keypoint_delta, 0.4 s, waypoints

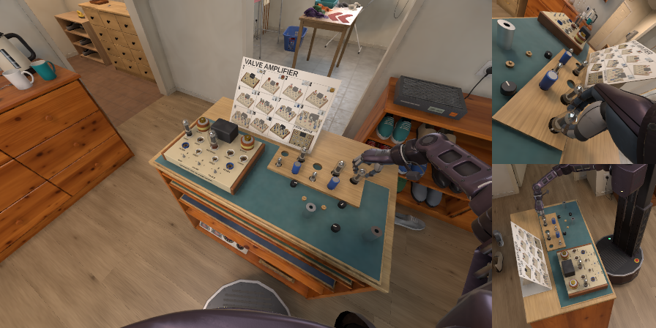R 408 532 380, 0 100 0, -79 0 62, 22, tips 13 21 105, 20 56 106, 5 56 106, -8 34 52, -17 33 47. Base. Head 5 52. Camera 611, 0 79 62, 100 0 0

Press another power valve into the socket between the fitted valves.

R500492501489500509513500490t501513496i499495499m500493497r500500497l499501497 B500500500
